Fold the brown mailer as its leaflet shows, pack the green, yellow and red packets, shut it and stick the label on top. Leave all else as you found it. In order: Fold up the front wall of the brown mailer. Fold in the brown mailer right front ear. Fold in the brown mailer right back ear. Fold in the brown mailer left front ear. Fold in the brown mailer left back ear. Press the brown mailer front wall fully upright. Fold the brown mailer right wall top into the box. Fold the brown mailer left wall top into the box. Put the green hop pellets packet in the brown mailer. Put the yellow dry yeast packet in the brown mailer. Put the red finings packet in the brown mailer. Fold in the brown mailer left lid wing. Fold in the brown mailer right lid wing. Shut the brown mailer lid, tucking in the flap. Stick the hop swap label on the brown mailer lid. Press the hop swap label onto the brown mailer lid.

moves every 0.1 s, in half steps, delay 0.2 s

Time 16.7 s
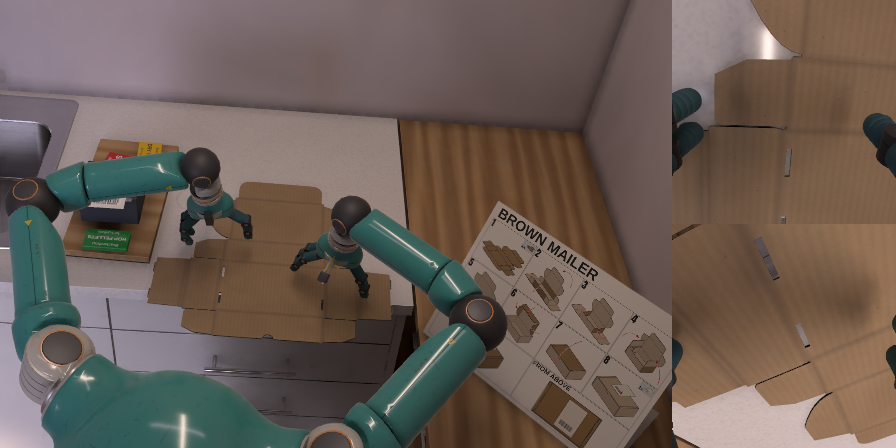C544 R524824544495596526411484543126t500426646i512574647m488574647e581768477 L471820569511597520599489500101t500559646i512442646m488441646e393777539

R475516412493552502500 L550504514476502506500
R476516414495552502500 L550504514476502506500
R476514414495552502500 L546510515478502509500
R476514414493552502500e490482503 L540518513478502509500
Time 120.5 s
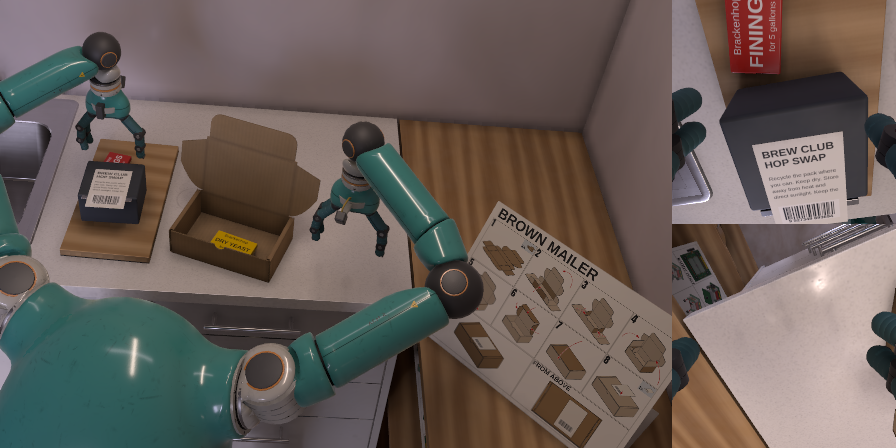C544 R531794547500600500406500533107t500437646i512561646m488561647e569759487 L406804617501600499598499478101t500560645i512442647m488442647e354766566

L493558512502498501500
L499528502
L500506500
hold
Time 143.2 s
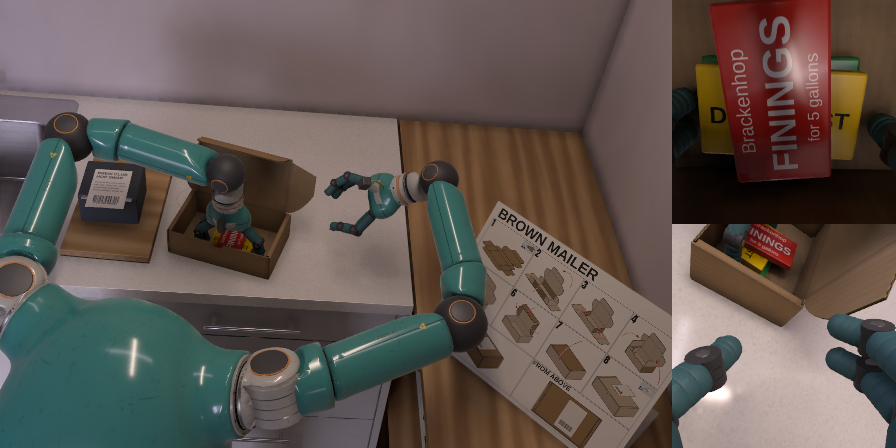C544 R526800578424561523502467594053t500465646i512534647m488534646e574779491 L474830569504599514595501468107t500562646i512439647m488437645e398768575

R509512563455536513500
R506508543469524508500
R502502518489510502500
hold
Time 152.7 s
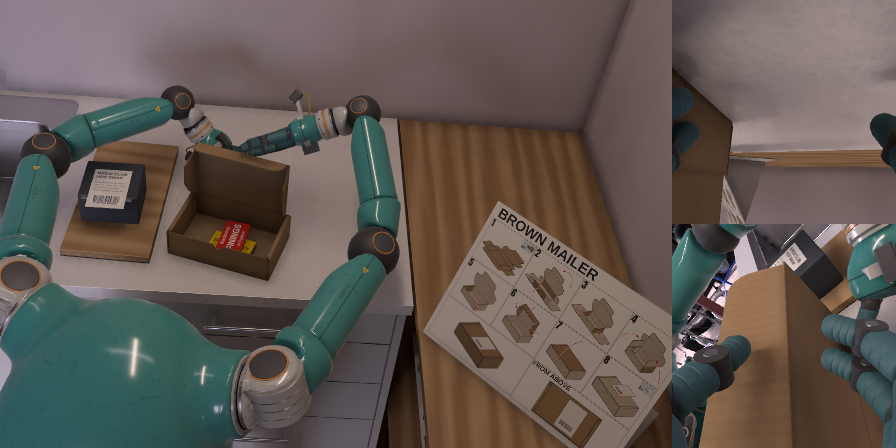C544 R480784594408540494522561576041t500471645i512530647m488530646e543785527 L480824610565571473539500592109t500564646i512438647m488438647e384784578

R498534489498500499500t500514496i500491498m500492498
R495528479514498492500t500523493i500487496m500487497
R490522469529498485500t500525492i500487496m500487497
R492522465535498481500t500501501i500506502m500505502
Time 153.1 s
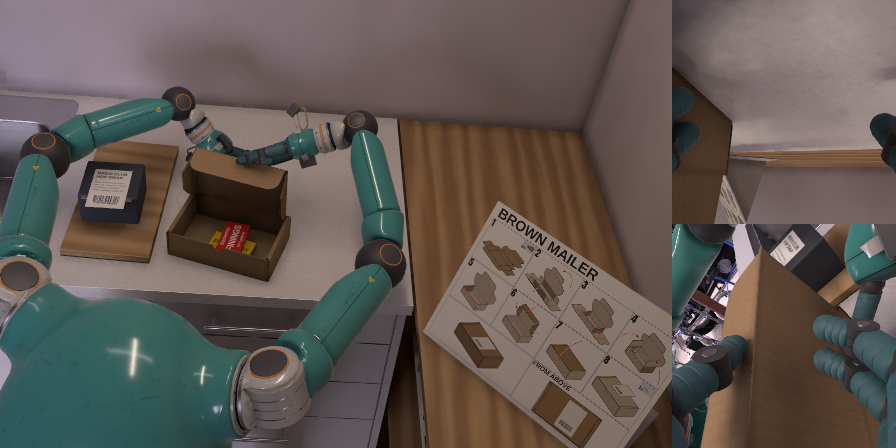C544 R479789592408539494521562576035t500470645i512522645m488523645e547790524 L480824610565571473539500592109t500564646i512438647m488438647e384784578

R492522465537496480500m500509503
R492522465537496480500t500493502m500509503e539494465 L502500501
R489518466537496480500t500497501m500505501e537490463
R489520466536498479500t500499500
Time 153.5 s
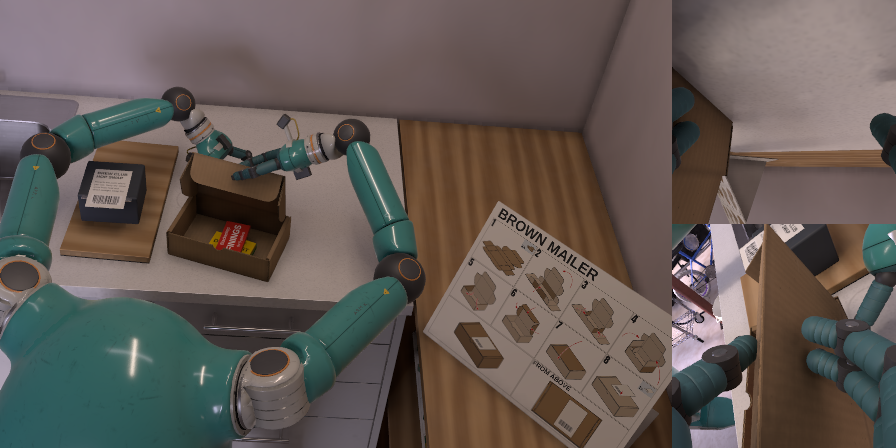C544 R477792584414551504526536590035t500472646i512523646m488526647e557790517 L480824610565571473539500592109t500564646i512438647m488438647e384784578

R490522469535498481500t500501500
R490522471537498482500m500499500
R490526471537500480500t500506498i500497499m500496499
R491530471537500482500t500511497i500493498m500491498
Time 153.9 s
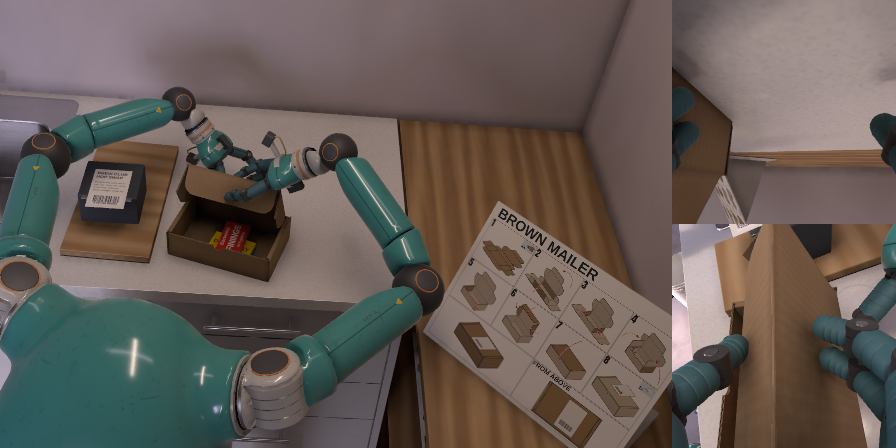C544 R475796577421559518527507596042t500469646i512526647m488530647e563788509 L480824610565571473539500592109t500564646i512438647m488438647e384784578

R493534474537500482500t500516495i500490497m500487496
R496536477536500484500i500491498m500485496
R495538479535500485500t500510498i500494499m500488498
R497540480537500486500t500503499i500498500m500492499e521502465
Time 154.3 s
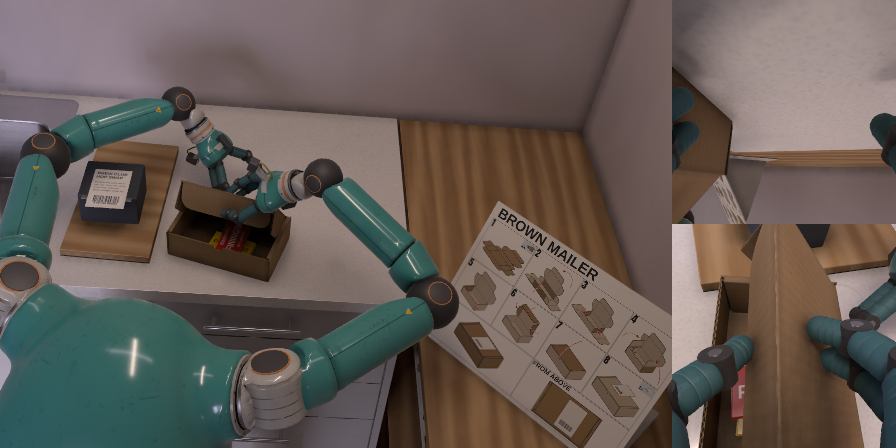C544 R473802571431561538526472592029t500477644i512519645m488528646e569788502 L480824610565571473539500592109t500564646i512438647m488438647e384784578

R496540482534500489500t500500501i500501501m500495500
R498528489522500493500t500499500i500503501m500496500
Rt500499500i500504501m500497500
hold
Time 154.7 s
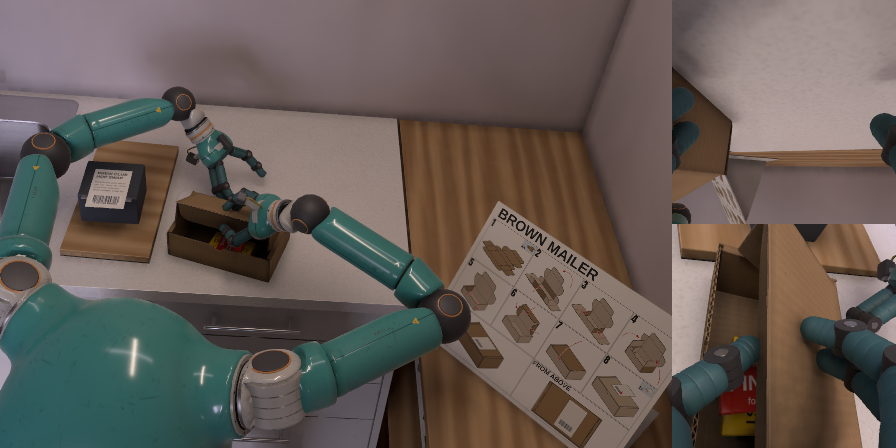C544 R473808568435555552523449583030t500476645i512519645m488528646e572789496 L480824610565571473539500592109t500564646i512438647m488438647e384784578

Rt500501500m500497499
Rt500501500i500502500
Rt500501500
L500500500
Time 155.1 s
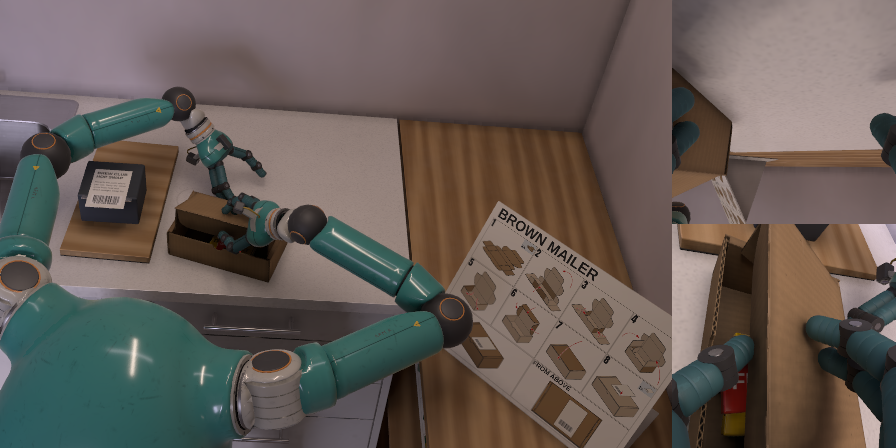C544 R473809568435555553523448582036t500473645i512522646m488530647e572789496 L480824610565571473539500592109t500564646i512438647m488438647e384784578

Rt500503499i500499500m500493499
Rt500505499i500497500m500491499
Rt500506498i500496499
hold
Rt500504499i500499500m500494499
Rt500502500i500502501m500495499
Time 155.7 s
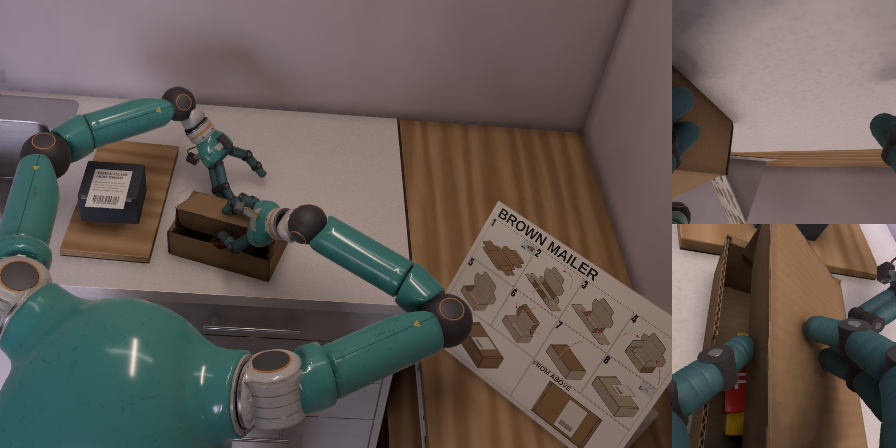C544 R473809568435555553523448582034t500474645i512520645m488529647e572789496 L480824610565571473539500592109t500564646i512438647m488438647e384784578

R501504503t500501500i500503501m500496499
R501512503t500501500
R500516500t500501500i500502500m500496499
hold
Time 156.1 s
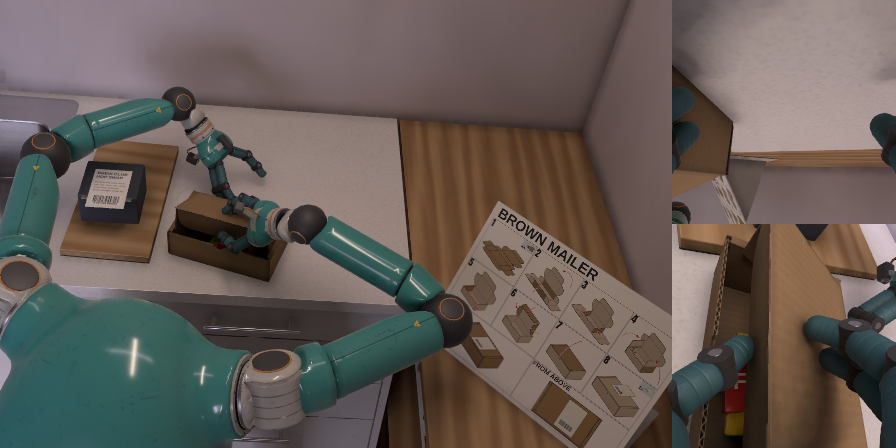C544 R473809568435555553523448582036t500472645i512522646m488529647e572790496 L480824610565571473539500592109t500564646i512438647m488438647e384784578

Rt500505499i500498500m500492499
R502506505t500509498i500495499m500489498 Lm500499500
Rt500512497i500493498m500487498 Lm500498499
R501504503493504502500t500508498i500497499m500491499
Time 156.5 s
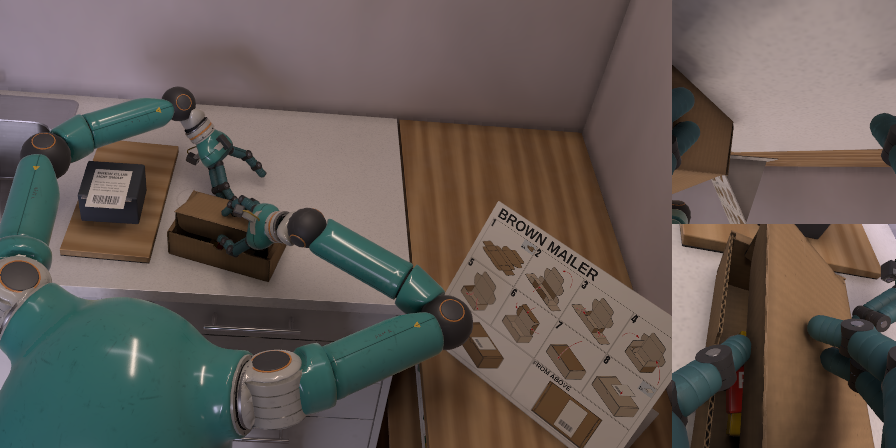C544 R472810567435555553523448582037t500472646i512521646m488530646e572790496 L480824610565571473539500592109t500564646i512438647m488438647e384784578

R497502497475508505500t500499500i500502501m500498500
R493498491460512509500t500495501i500505501m500502500
R492494488455512511500t500494501i500506501m500502500
R493492491453510510500t500496500i500506500m500500499
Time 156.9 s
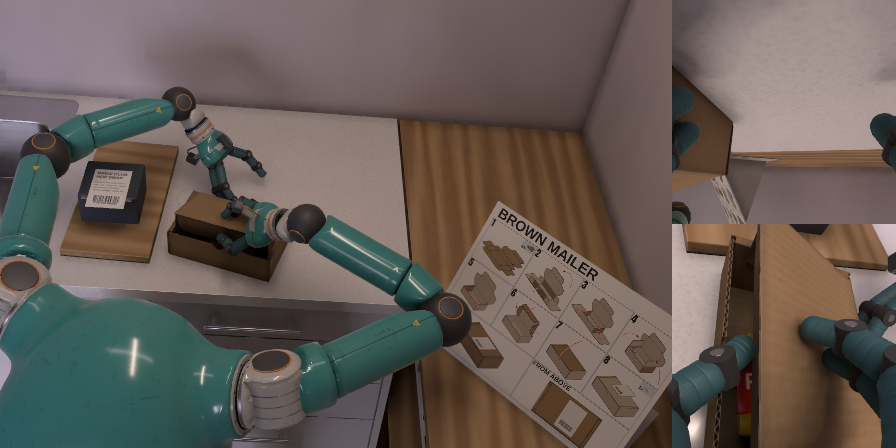C544 R472810566436560548529461588039t500471646i512520646m488535647e571789498 L480824610565571473539500592109t500564646i512438647m488437646e384784578

R494494493455504507500t500495499i500509500m500500499 Lm500499500
R498502495456496505500i500510500m500501499 L500500500m500501501
R501514496463486503500i500508501
R505522498471480502500t500499500
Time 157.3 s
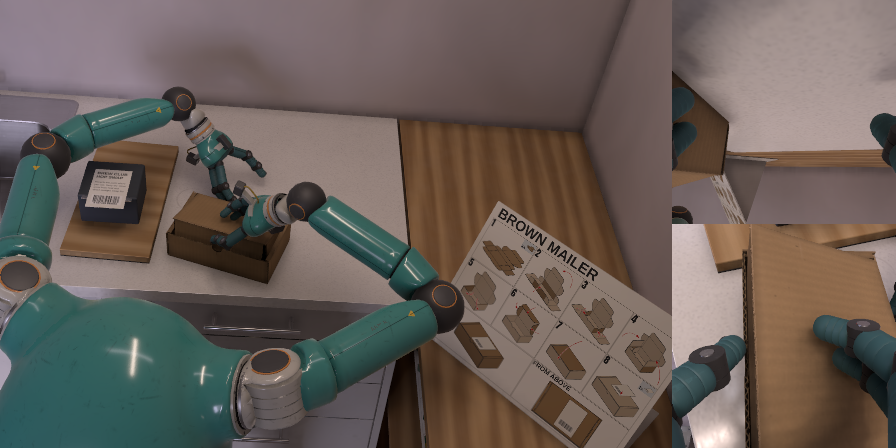C544 R471808564433569529533492594052t500465645i512529646m488540646e568787503 L480824610565571473539500592110t500564646i512438647m488436646e384784578

R503522497484486503500i500503500m500497500
R501516498m500496500
Rm500496500
Rm500495500
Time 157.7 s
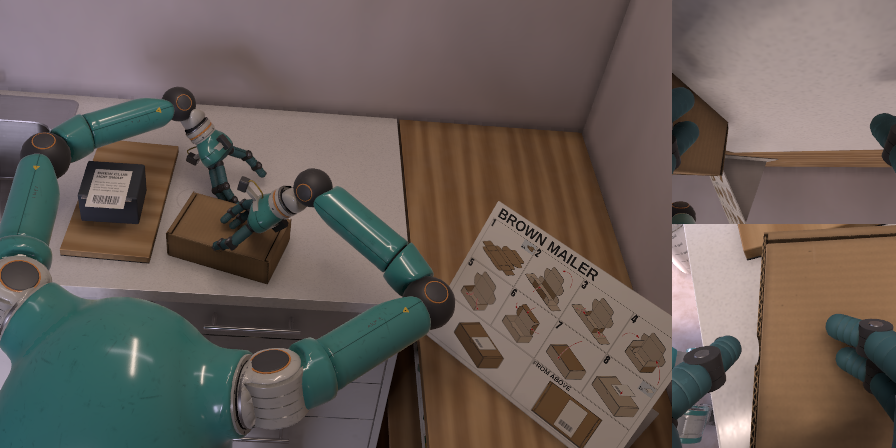C544 R471812563430570514524504597056t500464645i512534647m488541646e566791506 L480824610565571473539500592109t500564646i512438647m488437647e384784578

hold
Rm500495501
Rm500495501
Rm500494501
R501500498494504500500t500506500i500494500m500493500 L496488505t500494500i500506500m500505500
R503482499480520501500t500512500i500488500m500487500e501476498 L480452518t500488500i500512500m500511500
R505464498470536501500t500512500i500488500m500488500e502458494 L468416529i500512500m500511500
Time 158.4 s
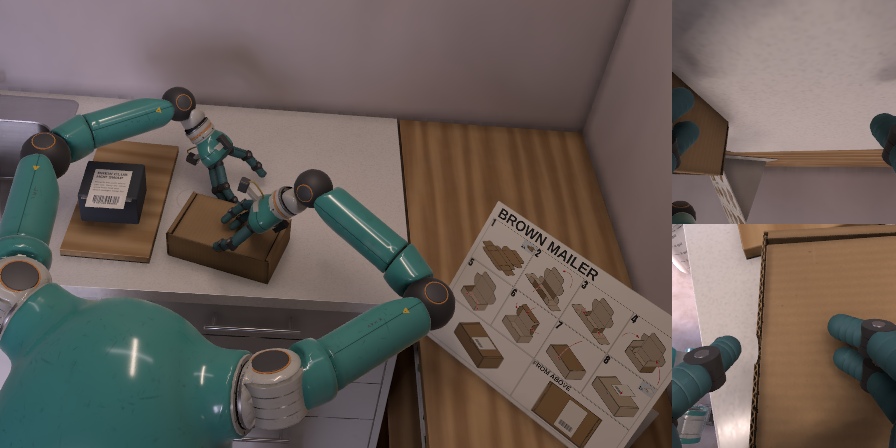C544 R471812563430570514525505597053t500465645i512534646m488537647e566791506 L480823610565571473539500592107t500563646i512439647m488438647e384784578

R509456499467542503500t500512500i500488500m500488500e500456494 L463400520t500492500i500512500m500511500
R513462500467540503500t500505500i500495500m500488500e501460492 L460400509498498499500t500495500i500512500m500511500
R521468506469540503500t500505500i500495500m500494500 L449410498492490499500t500496500i500512500m500511500
R527478508467542503500i500497500m500494500 L437428487481482499500t500494500i500512500m500511500
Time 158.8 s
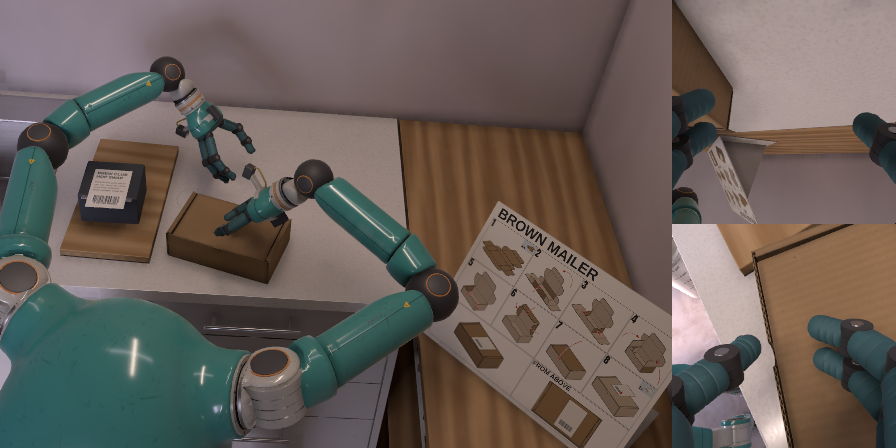C544 R473804563433573517550527582025t500479645i512520646m488523647e566782505 L472803614565571473538500592081t500551646i512454647m488452647e383775577

R532488512467542503500t500504499i500497499m500497499 L423458471470472500500t500492500i500512500m500512500
R537494514467540503500t500501500i500499500m500498500 L415486460462462499500t500491500i500512500m500512500
R541496515467540503500i500499500m500499500 L412500456458458499500t500492500i500512500m500512500
R541498515469542503500 L412504456458458499500t500489500i500505500m500511500
